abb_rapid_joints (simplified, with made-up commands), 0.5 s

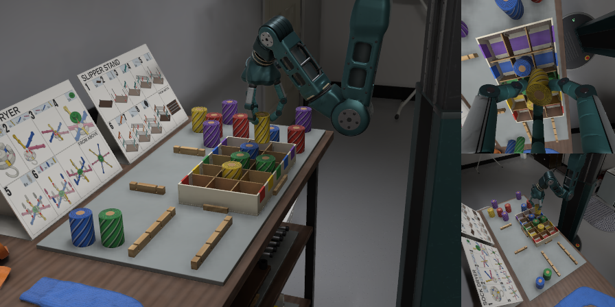R joints 17 -1 143 -29 -109 -153, 321 -126 185, 0 -1 -100, -48 88 -1, 40, tips 0 -28 152, 25 14 151, -24 14 151. Torso joints 718. Base. Camera 341 1418 729, 4 -92 -39, -100 -3 -2
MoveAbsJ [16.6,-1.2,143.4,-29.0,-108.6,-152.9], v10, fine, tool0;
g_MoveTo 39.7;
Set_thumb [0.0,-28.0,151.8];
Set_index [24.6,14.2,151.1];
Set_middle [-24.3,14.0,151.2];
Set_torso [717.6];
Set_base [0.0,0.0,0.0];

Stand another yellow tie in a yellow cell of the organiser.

MoveAbsJ [-10.3,-4.4,140.6,-38.4,-111.1,-138.4], v300, fine, tool0;
g_MoveTo 24.7;
Set_thumb [0.0,-18.0,148.8];
Set_index [15.7,6.2,147.2];
Set_middle [-14.9,7.4,147.4];
Set_base [-0.1,0.0,0.0];
